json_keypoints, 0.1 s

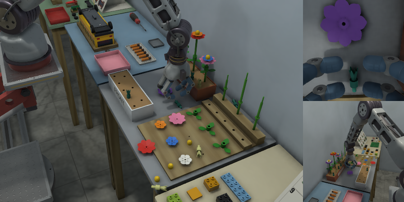R 740 -348 33, 0 1 -100, 100 -2 0, 22, tips 18 -19 130, 18 19 131, -18 19 131, -18 -19 131. Base. Camera 282 -1105 734, 33 69 -64, 90 -43 0
{"arm": {"points": [739.7, -349.7, 152.6, 718.6, -348.1, 32.7, 760.5, -348.7, 32.6], "thumb": [18.3, -19.1, 130.5], "index": [18.4, 18.9, 130.6], "middle": [-18.4, 18.6, 130.6], "ring": [-18.4, -18.9, 130.6]}, "base": [0.0, 0.0, 0.000]}

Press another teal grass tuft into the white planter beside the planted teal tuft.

{"arm": {"points": [739.6, -351.9, 130.6, 718.6, -350.3, 10.6, 760.6, -351.0, 10.6], "thumb": [18.3, -19.4, 131.1], "index": [18.4, 18.8, 130.7], "middle": [-18.4, 18.3, 130.6], "ring": [-18.4, -19.1, 130.5]}}
